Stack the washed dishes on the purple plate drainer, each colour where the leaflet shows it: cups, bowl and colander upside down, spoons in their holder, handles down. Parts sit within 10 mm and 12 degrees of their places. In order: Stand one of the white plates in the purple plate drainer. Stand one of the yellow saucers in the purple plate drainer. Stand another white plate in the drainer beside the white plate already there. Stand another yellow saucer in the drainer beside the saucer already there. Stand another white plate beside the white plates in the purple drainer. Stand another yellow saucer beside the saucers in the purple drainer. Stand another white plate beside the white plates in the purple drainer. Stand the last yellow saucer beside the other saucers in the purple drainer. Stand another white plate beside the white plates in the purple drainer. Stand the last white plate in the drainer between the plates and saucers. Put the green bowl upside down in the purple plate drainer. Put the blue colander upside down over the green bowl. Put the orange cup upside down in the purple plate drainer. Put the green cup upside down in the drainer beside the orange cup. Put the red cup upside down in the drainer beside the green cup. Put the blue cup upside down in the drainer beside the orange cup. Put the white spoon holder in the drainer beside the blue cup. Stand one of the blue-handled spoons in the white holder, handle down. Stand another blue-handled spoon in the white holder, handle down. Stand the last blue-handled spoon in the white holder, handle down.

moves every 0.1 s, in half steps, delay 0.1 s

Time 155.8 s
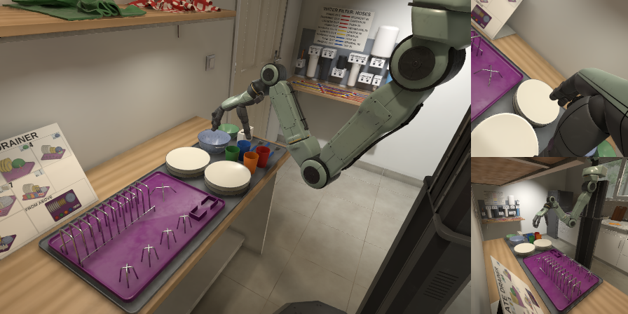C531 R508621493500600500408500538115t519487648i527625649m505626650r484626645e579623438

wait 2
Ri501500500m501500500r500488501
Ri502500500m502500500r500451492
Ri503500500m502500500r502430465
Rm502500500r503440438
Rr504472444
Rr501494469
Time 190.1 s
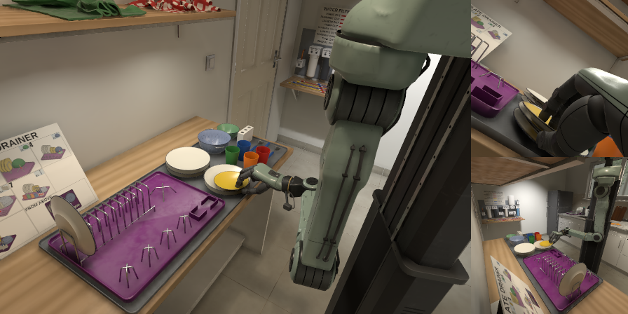C531 R523669471437572530438431537012t520538648i531570650m508567650r486548580e560643364

Rt500507498i499496498m499497498r500500499
Rt501517495i498491497m499493496r500500497
Rt502526491i497487495m499489494r500500496
Ri498488496m499489494
Rt502521492i498487495m499488494r500500497
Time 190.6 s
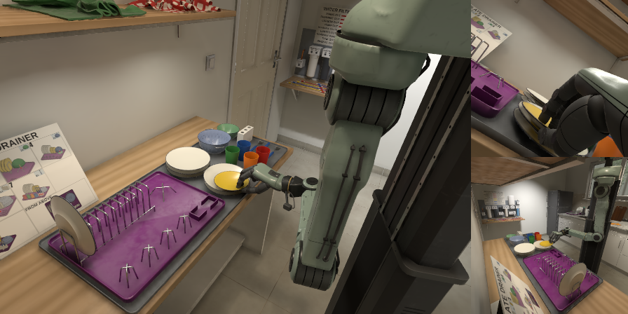C531 R523669471437572530438431537001t520544647i530566649m508563649r486548577e560643364

R500496500502500502500t502521492m499487494r500500497
R500486500505498507500r500500497
R500470498509496514500r500501497
R502452498516496522500t502524491i497488496m498487494r500501497
R493440496513494525500
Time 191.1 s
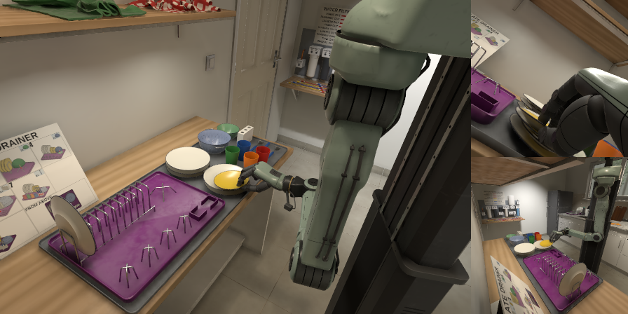C531 R523665471433566532442425533000t520544647i530563649m508561648r487549572e560643364

R478434489504490521500t501523491i497487495r500501497
R457434481487486512500
R436438475472482498500
R424444470464482489500i498486494r500502498
R427452469460488484500
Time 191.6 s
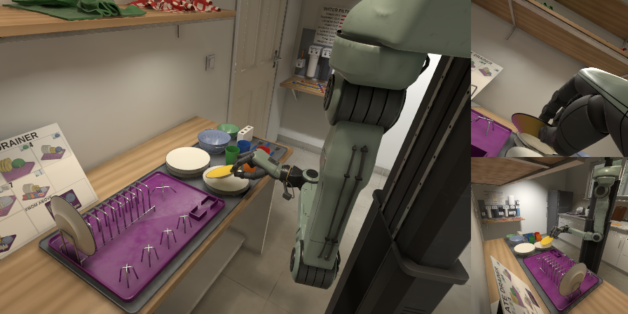C531 R513647467422559521449420532000t520545647i530564650m505560649r486550569e561643365

R429456469461494482500
R433458470463498482500
R435460470465504483500
R435462470467508483500
R437462469466512485500t500522491m501488492
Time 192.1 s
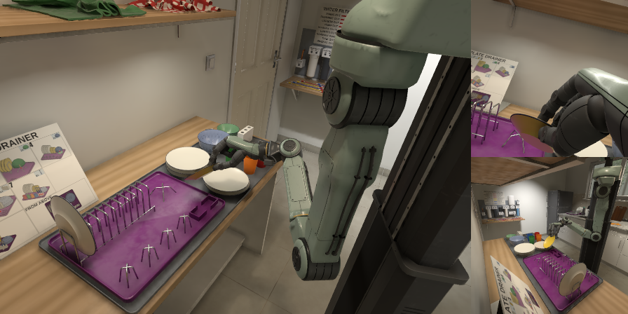C531 R494636457433574493435447554000t520545647i531563650m505561649r486552567e564644370

R437462471468516487500
R437462471469522490500
R439462469469526492500
R439464467471528494500
R439466469474530499500
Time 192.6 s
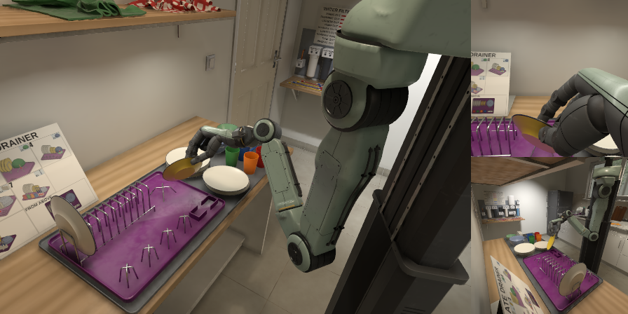C531 R476626448440577479442476578000t520545647i531563650m503560649r486552567e562644378

R441470470473532501500t500522491i496486493m504487492
R443474470475536501500
R443478470479536504500
R445482470480536506500
R449486471482538509500
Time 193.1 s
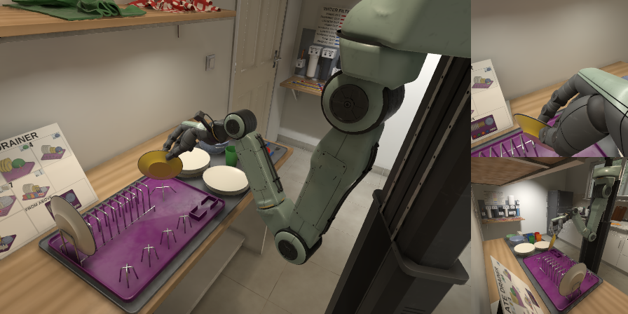C531 R459618440433572482470497595000t519545647i531563649m503560648r486552567e554643383

R451492472485540511500
R449496471487540512500
R449500469489540512500t499523491i496486494m504487492
R451502468491542513500
R455502469495540513500
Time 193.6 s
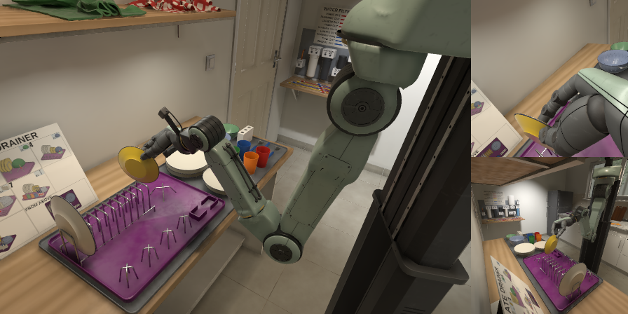C531 R444616433423563500508510599000t519545647i530563649m503560648r486552567e545642382

R464502474500532512500
R477500481500522510500
R491498492
hold
hold
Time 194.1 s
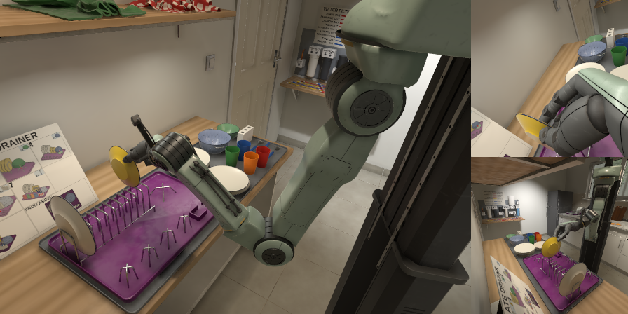C531 R436616427419556520533513594000t518545647i529563649m504560648r486552567e538641379

R500500500t498522491i498485493
R498500498
R495502493498498498500
R490504488496498497500
R484508480495496495500
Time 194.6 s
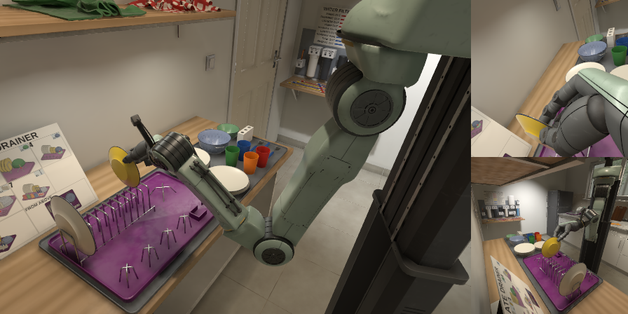C531 R435616427420556519532514594000t518545647i529563649m504560648r486552567e538640379

R478512475493494493500
R482512478493494494500
R489516485495496495500
R495516493
R500518500500498500500
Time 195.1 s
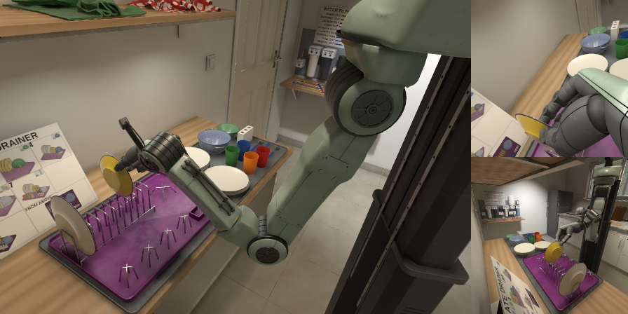C531 R431620421422562513529517594000t518545647i529563649m504560648r486552567e534639378

R502524502
R502528502
R503532505
R505538505t497522491i498485493m503487493
R503542505
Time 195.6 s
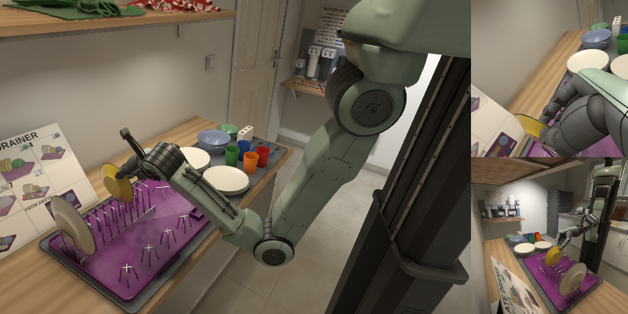C531 R431627422422562512528517594000t518545647i529563649m504560648r486552567e538641378

R504546503
R504548501m504486491
R502546500
R502540500i498485493m503487492
R500532500m502489494
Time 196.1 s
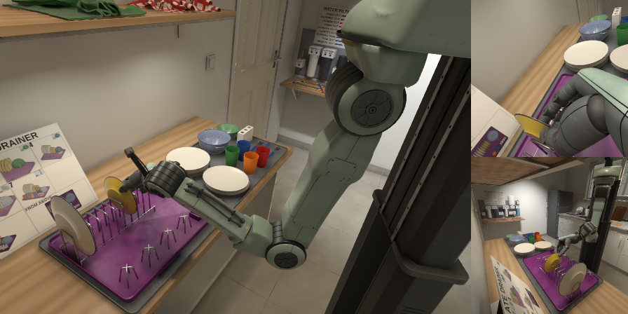C531 R431640422422562512528517594000t517545647i529563649m505560648r486552567e546642378

R500520500m500491495
R502512500m498495498
hold
Rm499493496
hold
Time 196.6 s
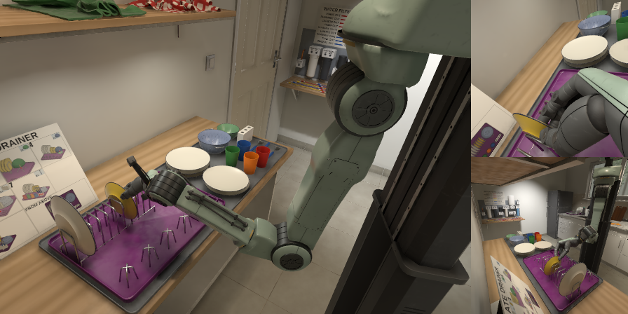C531 R432645422422561512528517594000t517544647i530562649m508561649r486552567e549643377

hold
R500500502500500500500
hold
hold
R498502500t499523491m499492495
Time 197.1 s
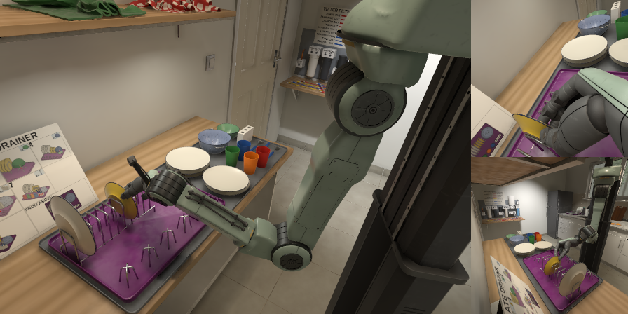C531 R432645422422561512528518594000t517544647i530562649m508561649r486552567e549643377

R500500500500500500500
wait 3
Rt500520493i497487495m499493497
R498502502t500508498i499495498m500497499
R496504501t500499500i500500499m500500499
R496504501500498498500i500501500m500501500
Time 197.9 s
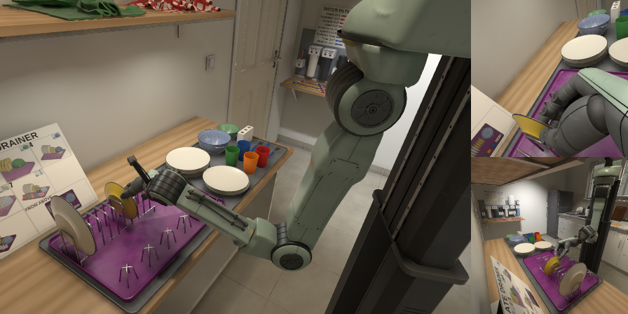C531 R432645422422561512529518594000t518543648i530562649m508561649r486552567e549643377

Ri500501500m500501500
Rt500500499i500501500m500501500
Rt500499500i500502500m500503500
Rt500497500i500504500m500504500
R500500500t500497500i500504500
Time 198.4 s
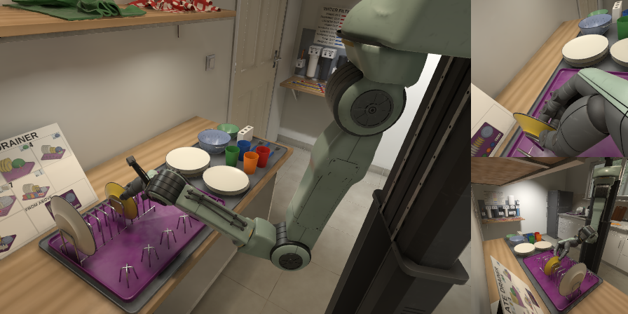C531 R432645422422562511528518594005t517541647i530565649m508564649r486552567e548643377

Rm500502500r500500501
Rt501499501i500504501m500506501r500498505
Rt502501501i500504501m500506501r500498506
R502498500m500505501r500499506
R506490499i500502500r500499507
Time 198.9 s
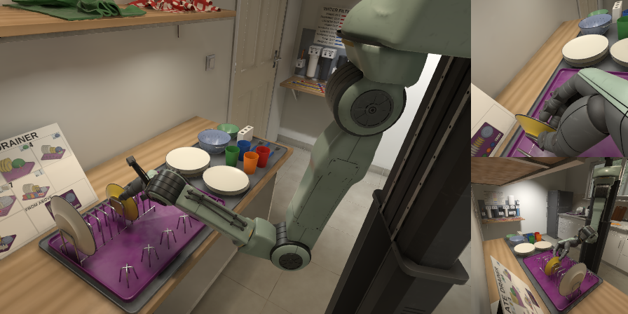C531 R432645422422562511528518594014t518539648i530571650m508571650r486550572e548643377

R511480496m500501500r500499506
R518466491r500498505
R524452491500500498500
R525454509502500492500
R523464537503498484500
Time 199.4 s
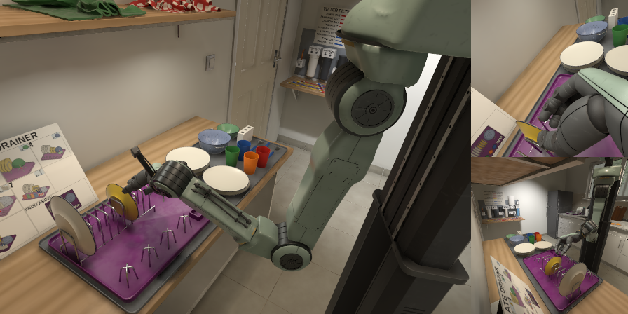C531 R436636421423562512528517594014t519539648i530572650m508572650r487548580e549643377

R517484575506494473500
R513504607507490465500
R512512623506488460500
R512514631504484458500
R511516635502480458500
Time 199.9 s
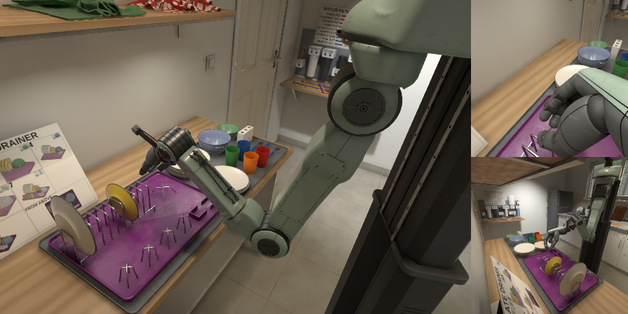C531 R442636447444582509522505597014t519539648i530572650m508573650r487548580e538640384

R511516635502476460500
R513516635499472463500
R513514635497468465500
R514514633496466469500
R514514631498464471500
